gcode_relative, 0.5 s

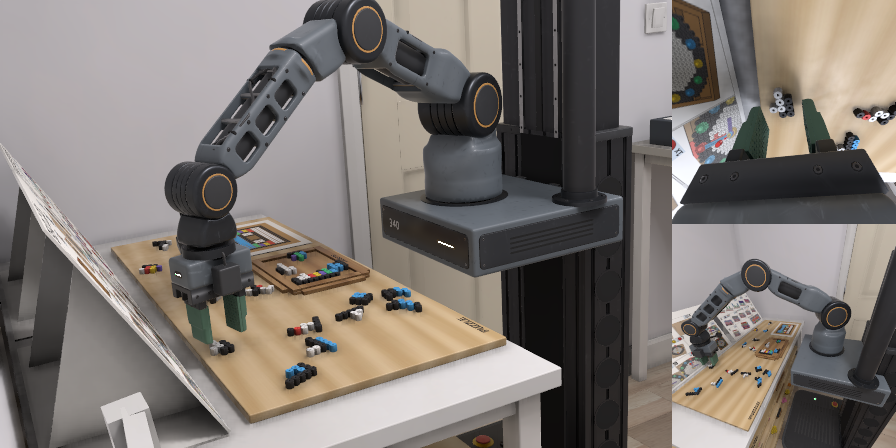R 591 196 828, 0 0 -100, -97 -24 0, 42. Base. Camera 832 1145 1208, -40 -88 -25, -90 43 -8

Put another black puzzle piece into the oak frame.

G91 G1 X1.8 Y1.5 Z-2.1
